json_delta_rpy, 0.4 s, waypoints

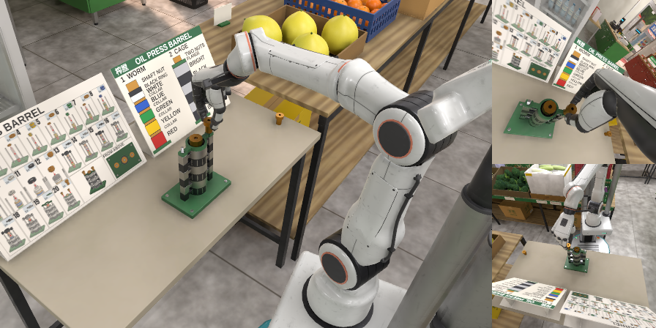R 527 -224 236, 0 1 -100, 89 -45 0, 11, tips 21 44 176, 22 87 178, 9 64 89, -14 61 79, -31 59 72. Base. Camera 73 635 959, 27 -69 -67, -91 -41 6

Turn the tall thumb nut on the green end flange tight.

{"arm": {"position": {"x": -0.2, "y": 0.8, "z": -0.5}, "rotation": {"roll": -0.6, "pitch": 0.2, "yaw": -25.1}, "grip": 0.00, "thumb": {"thumb_x": 2.3, "thumb_y": 25.4, "thumb_z": -8.0}, "index": {"index_x": 4.4, "index_y": -25.7, "index_z": -9.6}, "middle": {"middle_x": 0.8, "middle_y": -0.9, "middle_z": 0.5}, "ring": {"ring_x": -0.2, "ring_y": 0.4, "ring_z": -0.3}, "little": {"little_x": 0.6, "little_y": 0.0, "little_z": 0.0}}, "base": {"forward": -0.2, "left": -0.1, "turn_left": 0.0}}
